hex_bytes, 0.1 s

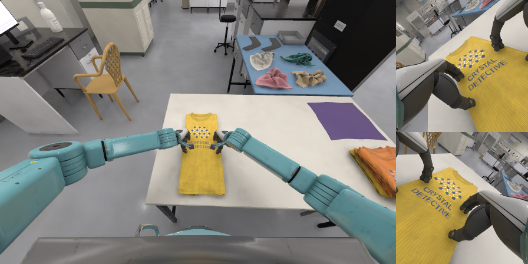R 94 618 401, -17 99 -1, -4 0 100, 62, tips 15 8 124, 21 85 125, 4 85 125. L -56 618 405, 17 99 -1, -10 0 -100, 62, tips 15 -8 124, 21 -85 126, 4 -85 125. Base. Head 0 52. Camera 1448, 0 79 62, 100 0 0

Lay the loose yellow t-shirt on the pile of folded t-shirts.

7FE7FE81B8008008005B88008008008008008008008008007F67F582480080080059C800800800800800800800800800800800800800800
